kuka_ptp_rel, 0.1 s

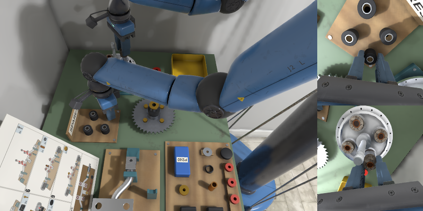R joints -22 29 72 0 -101 147, 570 -15 149, 0 0 -100, 82 -57 1, 27. L joints -4 19 68 0 -87 -127, 545 183 35, 0 0 -100, 76 -65 0, 27. Torso joints 820. Base. Camera 273 512 676, 16 -54 -83, -94 -33 4

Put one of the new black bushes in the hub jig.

R: PTP_REL {A1 -0.01, A2 -0.26, A3 0.39, A4 0.00, A5 -0.12, A6 0.01}
R: GRIP(17.3)
L: GRIP(16.8)
